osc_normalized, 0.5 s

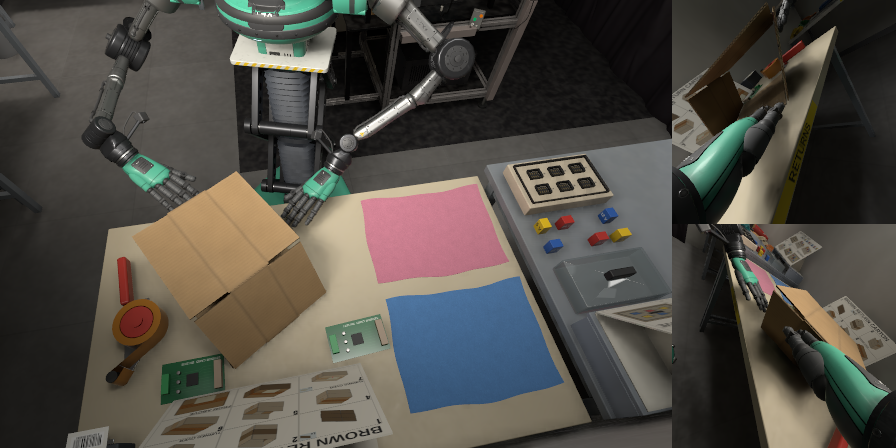R 456 -209 894, 9 18 -98, 36 91 20, 28, tips 56 104 74, 27 143 97, 4 151 105, -18 144 98, -39 120 89. L 378 133 789, 23 -14 -96, -80 54 -27, 27, tips 56 -104 74, 26 -143 97, 5 -149 107, -17 -145 97, -39 -121 88. Base. Camera 965 289 1711, -51 -7 -86, -14 99 0

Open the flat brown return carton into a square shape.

[0.000, 0.000, 0.000, 0.000, 0.000, 0.000, 0.40, 0.000, 0.000, 0.000, 0.000, 0.000, 0.000, 0.000, 0.000, 0.000, -0.001, -0.002, 0.003, 0.000, 0.000, 0.000, 0.064, 0.081, 0.178, -0.074, -0.341, -0.297, 0.39, 0.000, 0.000, 0.000, 0.000, 0.000, 0.000, -0.001, -0.006, -0.007, 0.000, 0.000, 0.000, 0.000, 0.000, 0.000, 0.000, 0.000, 0.000]
